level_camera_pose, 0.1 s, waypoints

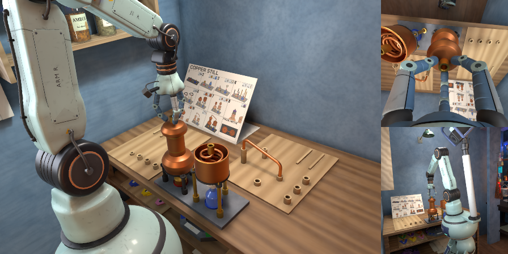R -90 406 793, 0 100 -2, -35 2 94, 30, tips 0 -23 147, 20 12 147, -20 12 147. Base. Camera 1472, -4 49 87, 100 8 0
R478602448500600498465502594030t500500500i500500500m500500500 B500500500

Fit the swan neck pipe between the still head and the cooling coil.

R477601448499600499464501593031i501500500m499500500
